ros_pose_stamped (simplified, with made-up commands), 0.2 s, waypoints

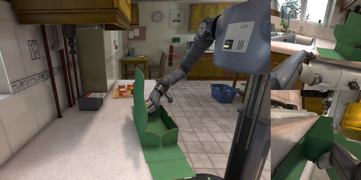R 488 -116 945, 84 -5 -54, 7 100 1, 0, tips 15 41 124, 21 53 126, 4 53 125, -12 54 121, -28 51 109. L 387 281 892, 26 -78 -57, -95 -12 -27, 54, tips 15 -15 124, 23 -84 126, 6 -83 125, -10 -40 66, -21 -39 60. Base. Camera 680 547 1305, -22 -92 -32, -97 24 -1
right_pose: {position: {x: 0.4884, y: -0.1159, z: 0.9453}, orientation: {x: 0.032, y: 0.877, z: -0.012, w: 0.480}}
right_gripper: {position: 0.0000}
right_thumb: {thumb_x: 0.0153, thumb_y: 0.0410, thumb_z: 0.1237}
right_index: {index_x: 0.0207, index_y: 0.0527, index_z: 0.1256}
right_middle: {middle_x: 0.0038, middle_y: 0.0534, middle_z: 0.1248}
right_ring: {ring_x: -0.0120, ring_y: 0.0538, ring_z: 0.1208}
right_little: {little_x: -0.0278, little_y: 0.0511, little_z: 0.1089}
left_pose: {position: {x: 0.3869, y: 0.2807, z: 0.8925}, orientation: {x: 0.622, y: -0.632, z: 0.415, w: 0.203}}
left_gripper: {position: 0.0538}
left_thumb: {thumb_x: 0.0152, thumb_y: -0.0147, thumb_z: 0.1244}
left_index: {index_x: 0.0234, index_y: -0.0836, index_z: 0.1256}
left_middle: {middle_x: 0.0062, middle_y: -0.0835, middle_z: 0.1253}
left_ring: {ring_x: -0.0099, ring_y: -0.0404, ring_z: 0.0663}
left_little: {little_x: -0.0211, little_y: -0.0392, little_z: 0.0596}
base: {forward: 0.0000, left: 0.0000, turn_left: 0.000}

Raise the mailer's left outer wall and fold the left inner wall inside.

right_pose: {position: {x: 0.4882, y: -0.1176, z: 0.9362}, orientation: {x: 0.030, y: 0.868, z: -0.014, w: 0.495}}
right_thumb: {thumb_x: 0.0192, thumb_y: 0.0697, thumb_z: 0.1094}
right_index: {index_x: 0.0194, index_y: 0.0341, index_z: 0.1167}
right_middle: {middle_x: 0.0044, middle_y: 0.0458, middle_z: 0.1209}
right_ring: {ring_x: -0.0121, ring_y: 0.0521, ring_z: 0.1199}
right_little: {little_x: -0.0277, little_y: 0.0512, little_z: 0.1089}
left_pose: {position: {x: 0.3925, y: 0.2652, z: 0.8770}, orientation: {x: 0.620, y: -0.618, z: 0.432, w: 0.218}}
left_gripper: {position: 0.0395}
left_thumb: {thumb_x: 0.0152, thumb_y: -0.0167, thumb_z: 0.1244}
left_index: {index_x: 0.0234, index_y: -0.0716, index_z: 0.1256}
left_middle: {middle_x: 0.0062, middle_y: -0.0715, middle_z: 0.1253}
left_ring: {ring_x: -0.0099, ring_y: -0.0405, ring_z: 0.0662}
left_little: {little_x: -0.0208, little_y: -0.0392, little_z: 0.0595}
